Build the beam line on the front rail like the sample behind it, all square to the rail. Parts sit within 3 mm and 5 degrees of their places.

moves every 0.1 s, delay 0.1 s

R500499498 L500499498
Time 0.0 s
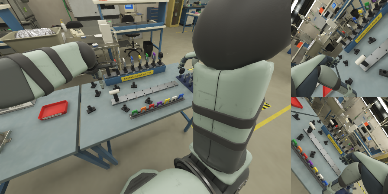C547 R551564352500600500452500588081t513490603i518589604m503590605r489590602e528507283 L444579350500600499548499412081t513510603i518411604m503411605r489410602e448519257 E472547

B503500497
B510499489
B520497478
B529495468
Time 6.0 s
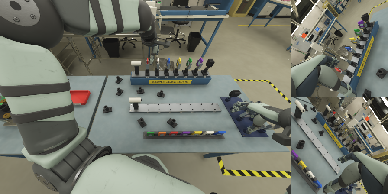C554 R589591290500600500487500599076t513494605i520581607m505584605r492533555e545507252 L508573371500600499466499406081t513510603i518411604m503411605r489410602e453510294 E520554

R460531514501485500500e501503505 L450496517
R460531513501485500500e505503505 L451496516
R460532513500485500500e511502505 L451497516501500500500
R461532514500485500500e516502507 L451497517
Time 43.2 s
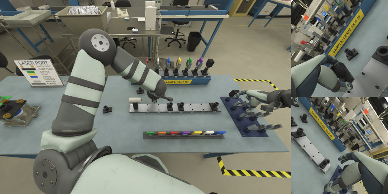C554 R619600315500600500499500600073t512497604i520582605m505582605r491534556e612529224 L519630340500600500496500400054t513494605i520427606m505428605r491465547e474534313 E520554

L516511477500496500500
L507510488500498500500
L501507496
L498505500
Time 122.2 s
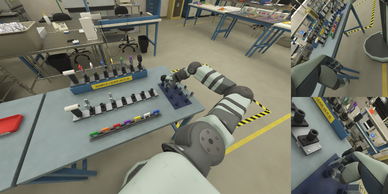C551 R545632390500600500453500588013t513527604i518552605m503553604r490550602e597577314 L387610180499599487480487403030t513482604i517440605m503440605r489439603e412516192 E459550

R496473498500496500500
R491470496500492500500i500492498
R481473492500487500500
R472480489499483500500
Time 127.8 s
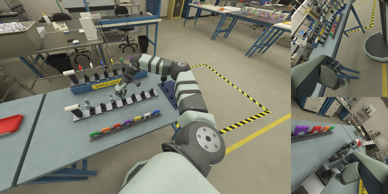C551 R462627359499600501411499454013t513526604i517551605m503552604r489550602e541567343 L387611179499599487480488403030t513482604i517440605m503440605r489439603e413516192 E459550

R501500499m500501499
Ri500501500r500502500
Rt500499500i500501500m500502500
Rt500497500i500503500m500504500r500503500
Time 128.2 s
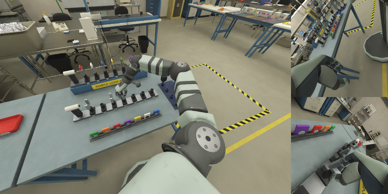C551 R462627359499600501411499454015t512525604i517553605m503553603r489551602e541567343 L387611180499599488480488403030t513482604i517440605m503440605r489439603e413516192 E459550

Rt500493500i500508500m500506501r500508500
Rt500495500i500507500m500506501r500509500
Rm500504501
Rm500502501
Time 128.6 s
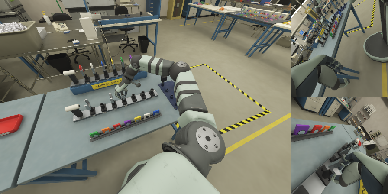C551 R462627359499600501411499454027t512519604i517560605m503559604r489559602e541567343 L387611179499599488480488403030t513482604i517440605m503440605r489439603e413516192 E459550

R501495499t500499501m500501501
R501488499
R501478500500501500500t500497500i500503500m500503500r500503500e500494500
R502469500500502500500
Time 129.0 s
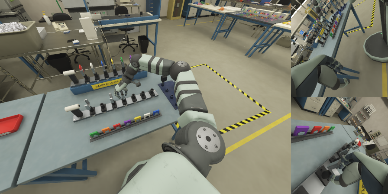C551 R462624359499600501411499454030t512518605i517560605m503560605r489561602e542565343 L387611179499599487480488403030t513482604i517440605m503440605r489439603e413516192 E459550

R509466503500506500500r500502500
R522469507500511500500
R535478512500516500500
R543487515500518500500
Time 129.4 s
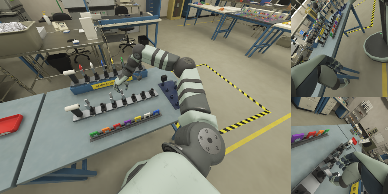C551 R468610361499600501406499465035t512516604i517563605m503563605r489563602e551561341 L387611180499599488480488403030t513482604i517440605m503440605r489439603e413516192 E459550

R547492518500519500500
R548496518500519500500
R547499517499519500500
R547501516499519500500
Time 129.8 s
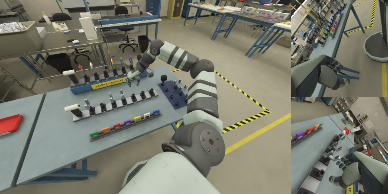C551 R485608368499600502401499490035t512516604i517563605m503563605r489563602e564562338 L387610180499599488480488403030t513482604i517440605m503440605r489439603e413516192 E459550

R546502517500519500500
R547503517500520499500
R547503517500519499500
R547504517500519500500
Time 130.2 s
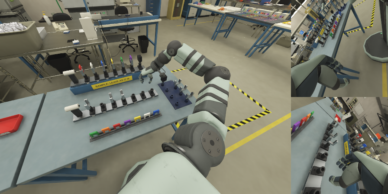C551 R507609376499600501403499522035t512516604i517563605m503563605r489563602e581567329 L387611180499599488480488403030t513482604i517440605m503440605r489439603e413516192 E459550

R547504517500519500500
R547505517500519500500
R546505517500519499500
R546505517500519499500
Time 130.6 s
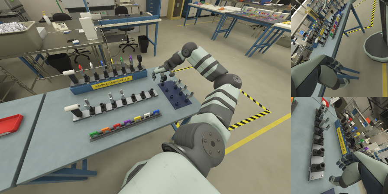C551 R527611384499600500413499549035t512516604i517563605m503563605r489563602e590571323 L387611180499599487480488403030t513482604i517440605m503440605r489439603e412516192 E459550

R547505517500519500500
R546505516500519500500
R547506517500519499500
R546507517500519499500
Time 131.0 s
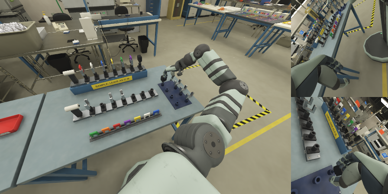C551 R547614392499600500430500571035t512516604i517563605m503563605r489563602e594574319 L387610180499599487480488403030t513482604i517440605m503440605r489439603e412516192 E459550

R541508515500518500500
R533508511501515500500e505500494 Le500500500
R522506507501509499500
R509503502500504499500
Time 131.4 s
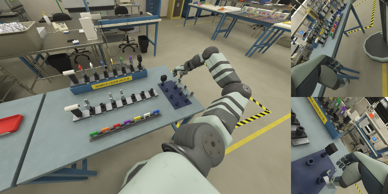C551 R563618398499600500449500586035t512516604i517563605m503563605r489563602e596575316 L387610180499599487480487403030t513482604i517440605m503440605r489439603e412516192 E459550

R501500500
hold
R500499499
hold
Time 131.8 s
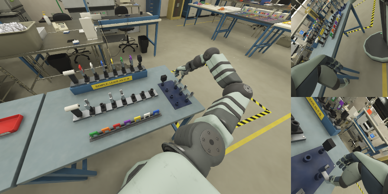C551 R565618398500600500451500587035t512516604i517563605m503563605r489563602e596575316 L387610180499599487480487403030t513482604i517440605m503440605r489439603e412516192 E459550

hold
hold
hold
R499499498
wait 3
R501509497501501500500
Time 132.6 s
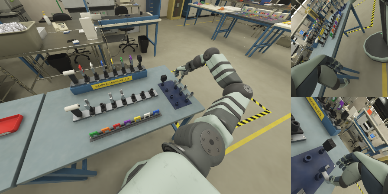C551 R564618398500600500451500587035t512516604i517563605m503563605r489563602e596575316 L387611180499599487480487403030t513482604i517440605m503440605r489439603e412516192 E459550

R502520496501502500500t501502500i500498500m500499500r500498500
R502527496t501505500i500495500m500495500r500495500
R500527498
R500522499t500504500i501495500m500495500r500496500
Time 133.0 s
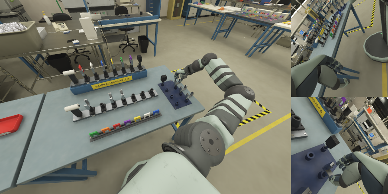C551 R565627397500600500452500588029t513519604i517560605m503560605r489560602e598577314 L387611180499599487480487403030t513482604i517440605m503440605r489439603e412516192 E459550

R500514499i500498500m501500500r500495500
R500506499t500506499i500496499m500499500r500495500
Rt500501500i500497500m500497500r500498500
Rt500503500i500496500m500495500r500497500
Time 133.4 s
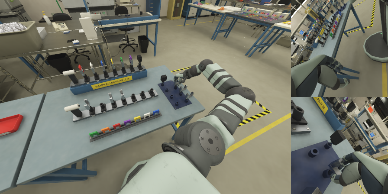C551 R565633398500600500452500588021t513523604i517556605m504558605r489555602e598577313 L387611180499599487480487403030t513482604i517440605m503440605r489439603e412516192 E459550

Rt500502501i500497500m500495500
Ri500497500
R500500499t500499500i500499500m499500500
Rt500504499i500497500m500499500r500495500
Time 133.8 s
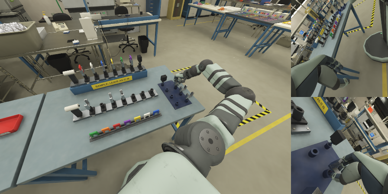C551 R565633398500600500452500588016t513525605i517553605m503553605r489553602e598577313 L387611180499599487480487403030t513482604i517440605m503440605r489439603e412516192 E459550

Rt500509497i500495498m500498499
Rt501511497i500494498m500497499
R501497499t501509497i500494498
R501490499t501509497i500493498m500497499r500498499
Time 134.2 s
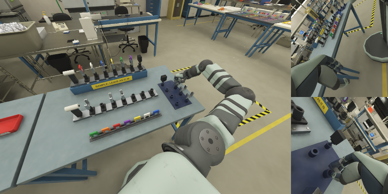C551 R565633398500600500452500588013t513527604i518552605m503551605r489549603e598577313 L387611180499599487480487403030t513482604i517440605m503440605r489439603e412516192 E459550

R499481499r501497499
R495473497500496500500
R490469495500492500500t500509498m500499500r500498499
R481473492500487500500
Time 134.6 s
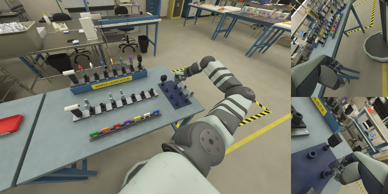C551 R564624397500600500449500586012t514526604i518551605m503550604r490548602e597576315 L387610180499599487480487403030t513482604i517440605m503440605r489439603e412516192 E459550

R472480489500483500500
R466485487500481500500
R464489486500481500500
R463491486500481500500
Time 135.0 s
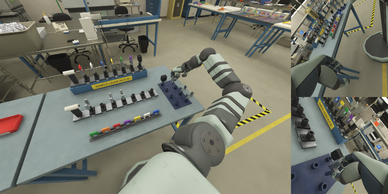C551 R551617393500600501429500571012t513526604i518551605m503551605r489548602e594574318 L387611180499599487480487403030t513482604i517440605m503440605r489439603e412516192 E459550

R463492485499482500500
R464493486499482500500
R464494486500481501500
R464495485500481501500
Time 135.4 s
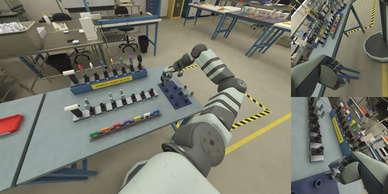C551 R535614387500600500413500549012t513526604i518551605m503551605r489548602e589571323 L387611180499599487480487403030t513482604i517440605m503440605r489439603e412516192 E459550

R463495485500481500500
R463495486500481500500
R463496486500482500500
R464497486500482500500
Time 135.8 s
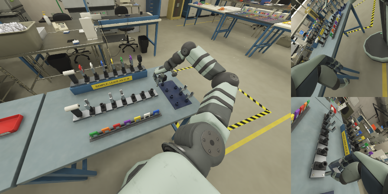C551 R519612381500600500402500522012t513526604i518551605m503551605r489548602e582568329 L387611180499599487480487403030t513482604i517440605m503440605r489439603e413516192 E459550

R464496485500481501500
R464496486500481501500e474494515
R463497486500481500500e471492515
R463497486500481500500t499510497i499494498m501498499r501499500e469490514
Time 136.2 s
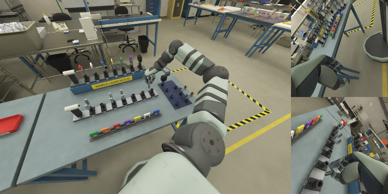C551 R504611375500600500400500494012t513526604i518551605m503551605r489548602e571565335 L387610180499599487480488403030t513482604i517440605m503440605r489439603e413516192 E459550

R464496486500482500500e468488512
R464498485500482500500e466486510
R464499486500482500500
R469501488500484501500
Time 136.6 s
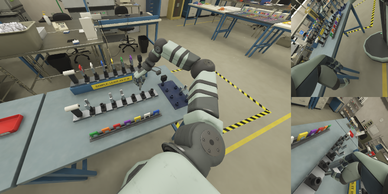C551 R488610370500600501406500467012t513526604i517551605m504551605r490549602e557559340 L387611180499599487480487403030t513482604i517440605m503440605r489439603e413516192 E459550

R476504490500487501500
R488506494500492500500
R497506498
R501505499
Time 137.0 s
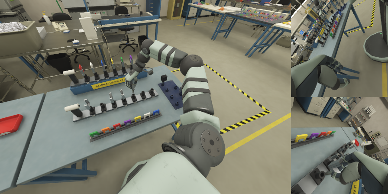C551 R479612366500600500412500452012t513526604i517551605m504551605r490549602e550558341 L387611179499599487480488403030t513482604i517440605m503440605r489439603e413516192 E459550

R501504499
R501502499
hold
R501500499
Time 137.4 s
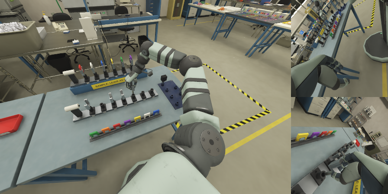C551 R479614366500600500412500452012t513526604i517551605m504551605r490549602e550559341 L387610179499599488480488403030t513482604i517440605m503440605r489439603e413516192 E459550

hold
hold
hold
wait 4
R501505498501501500500
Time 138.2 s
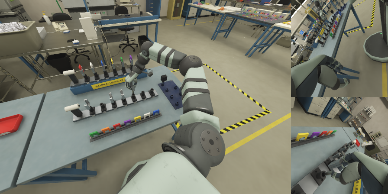C551 R479614366500600500412500452012t513526604i517551605m504551605r490549602e550559341 L387610179499599487480488403030t513482604i517440605m503440605r489439603e413516192 E459550

R501511497502502500500
R501512498502502501500
R501509499
R501505499
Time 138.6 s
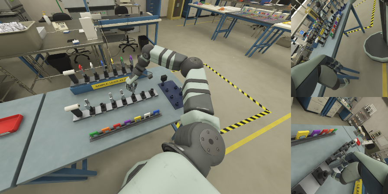C551 R479618366499600503411501454012t513526604i517551605m504551605r490549602e553562341 L387610180499599487480488403030t513482604i517440605m503440605r489439603e413516192 E459550

R501502499
hold
Rt501510497i500495499r500497499
hold
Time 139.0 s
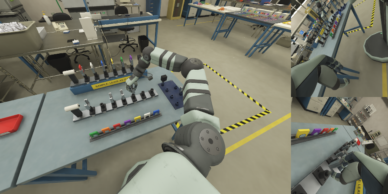C551 R479620366499600503411500454012t513526604i517551605m504551605r490549602e553562341 L387610180499599487480488403030t513482604i517440605m503440605r489439603e413516192 E459550

hold
R500508499500500498500
R500516499500499497500
R500516499
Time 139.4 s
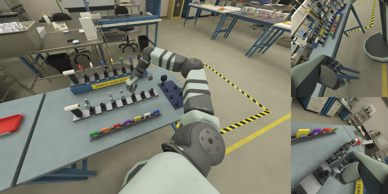C551 R479622366501600502411502454012t514527604i517552605m504551605r490548602e551563342 L387610180499599488480488403030t513482604i517440605m503440605r489439603e413516192 E459550

R500511499t500507498i500495499r500499499
R501507499t500502500i500498500m500499500r500499500
Rt500499500i500501500m500501500r500501500
R501500499
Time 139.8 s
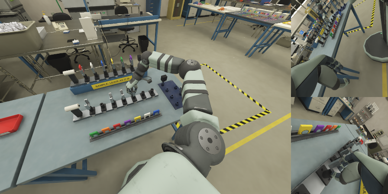C551 R479627366502600502411503454013t514526604i518552606m504551605r489548602e551564342 L387610179499599487480488403030t513482604i517440605m503440605r489439603e413516192 E459550

Ri500501500m500502500r500502500
Rt500499500i500501500
Rt500497500i500504500m500503500r500503500
Rt500493500i500508499m500507500r500508500
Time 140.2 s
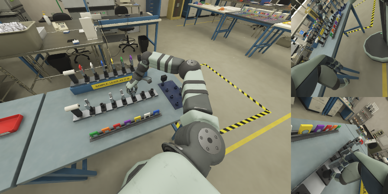C551 R479627366502600503411503454016t514525604i517554606m504553605r490550602e551564342 L387611180499599488480488403030t513482604i517440605m503440605r489439603e413516192 E459550

Rt499494500i500506500m500507500r500509500
Ri500504500r500508500
hold
R501495499
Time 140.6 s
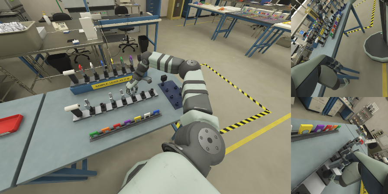C551 R479627366502600503412503454029t513519604i518560605m504560605r489559602e551564342 L387610180499599487480488403030t513482604i517440605m503440605r489439603e413516192 E459550

R501488499
R501479499t500497500i500502500m500503500r500503500
R501469500500502500500
R508467501500506500500i500502500
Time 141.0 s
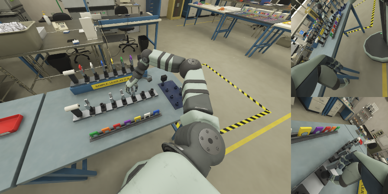C551 R479620366502600503411503454032t513517604i518561605m504561605r489562602e551560341 L387610179499599487480488403030t513482604i517440605m503440605r489439603e413516192 E459550

R519471502500512500500
R531479503500517500500e534503492
R539488505500519501500e538511490
R543496506500519501500e539513487
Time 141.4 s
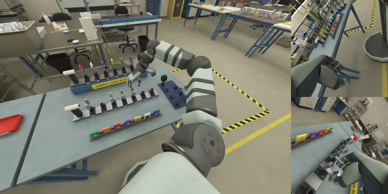C551 R488610367502600502404503472035t513516604i518563605m504563605r489563602e565561338 L387611180499599488480488403030t513482604i517440605m503440605r489439603e413516192 E459550

R543500506500519500500e539511484
R542501505500519500500
R541502505500519500500
R542502505500519500500
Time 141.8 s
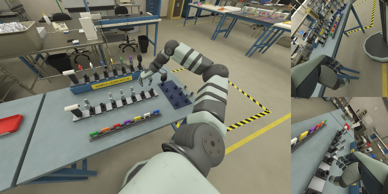C551 R506610370502600501400502500035t513516604i518563605m504563605r489563602e581566330 L387610180499599487480488403030t513482604i517440605m503440605r489439603e413516192 E459550

R542502506500518500500
R542502506500518500500
R542503505500519500500
R542503505500519500500
